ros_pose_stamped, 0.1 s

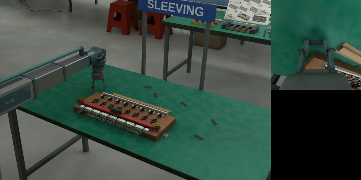R 715 457 15, 0 0 -100, 91 -42 0, 44. Base. Camera 186 -1218 903, 37 81 -45, 91 -41 1
pose: {position: {x: 0.7147, y: 0.4574, z: 0.0147}, orientation: {x: -0.843, y: -0.538, z: 0.001, w: 0.002}}
gripper: {position: 0.0438}
base: {forward: 0.0000, left: 0.0000, turn_left: 0.000}

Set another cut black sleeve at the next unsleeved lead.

pose: {position: {x: 0.7147, y: 0.4574, z: 0.0167}, orientation: {x: -0.843, y: -0.538, z: 0.001, w: 0.002}}
gripper: {position: 0.0399}
